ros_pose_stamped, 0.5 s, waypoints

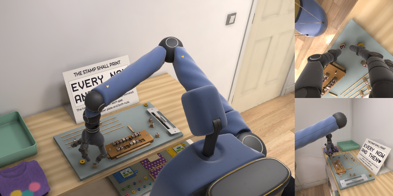R 578 180 77, -1 -1 -100, 82 57 -1, 71, tips 0 -18 177, 15 25 179, -15 126 155. Base. Camera -499 650 1310, 66 -46 -60, -54 -84 6
pose: {position: {x: 0.5775, y: 0.1799, z: 0.0769}, orientation: {x: -0.464, y: -0.886, z: 0.005, w: 0.001}}
gripper: {position: 0.0709}
thumb: {thumb_x: 0.0000, thumb_y: -0.0179, thumb_z: 0.1771}
index: {index_x: 0.0152, index_y: 0.0246, index_z: 0.1786}
middle: {middle_x: -0.0152, middle_y: 0.1263, middle_z: 0.1555}
base: {forward: 0.0000, left: 0.0000, turn_left: 0.000}

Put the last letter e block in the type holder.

pose: {position: {x: 0.5768, y: 0.1791, z: 0.0748}, orientation: {x: -0.461, y: -0.887, z: 0.003, w: 0.001}}
gripper: {position: 0.0729}
thumb: {thumb_x: 0.0000, thumb_y: -0.0199, thumb_z: 0.1771}
index: {index_x: 0.0152, index_y: 0.0242, index_z: 0.1785}
middle: {middle_x: -0.0152, middle_y: 0.1265, middle_z: 0.1557}
base: {forward: -0.0005, left: -0.0001, turn_left: 0.000}
